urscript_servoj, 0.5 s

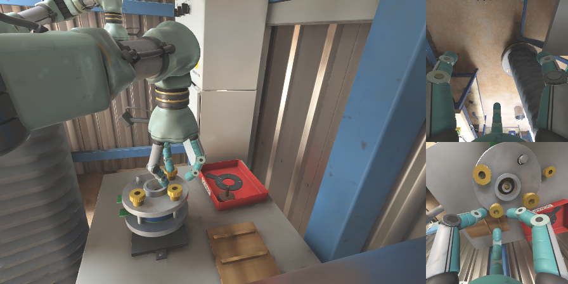R joints 97 76 -94 116 -124 112 158, 393 -412 193, 0 0 -100, 91 41 0, 42, tips 0 -29 146, 25 14 146, -25 15 146. L joints 117 46 -97 110 -108 117 -53, 438 220 329, 0 0 -100, 21 -98 0, 142, tips 0 82 147, 71 -41 147, -71 -41 147. Torso joints 384. Base. Camera 235 -782 462, 51 74 -43, 84 -54 5
servoj([1.6921, 1.3305, -1.6345, 2.0177, -2.1631, 1.9588, 2.7612]) # right
rq_move(180) # right
set_thumb([0.000, -0.029, 0.146]) # right
set_index([0.025, 0.014, 0.146]) # right
set_middle([-0.025, 0.015, 0.146]) # right
servoj([2.0386, 0.7979, -1.6883, 1.9180, -1.8804, 2.0477, -0.9275]) # left
rq_move(0) # left
set_thumb([0.000, 0.082, 0.147]) # left
set_index([0.071, -0.041, 0.147]) # left
set_middle([-0.071, -0.041, 0.147]) # left
set_torso([0.384])
set_base([0.000, 0.000, 0.0000])

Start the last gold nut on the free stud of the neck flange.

servoj([1.7656, 1.1985, -1.7141, 2.0721, -2.1042, 1.9083, 2.1193]) # right
servoj([2.0370, 0.7983, -1.6882, 1.9188, -1.8810, 2.0463, -0.9264]) # left
set_base([0.000, 0.000, 0.0003])
